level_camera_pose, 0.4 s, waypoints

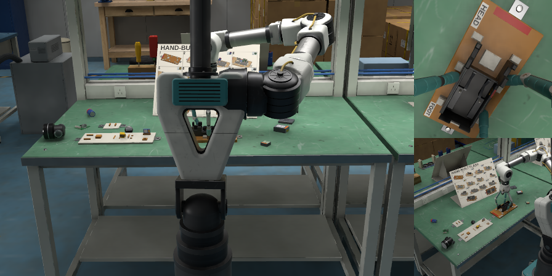R -4 567 1596, 0 100 0, 3 0 100, 67, tips 0 -46 199, 31 20 199, -32 20 199. Base. Camera 1398, -1 35 94, 100 2 0
R499642649500600500503500600067t500500500i500500500m500500500 B500500500

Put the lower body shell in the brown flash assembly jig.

R499643649500600500503500600071t500498500i502501500m498501500
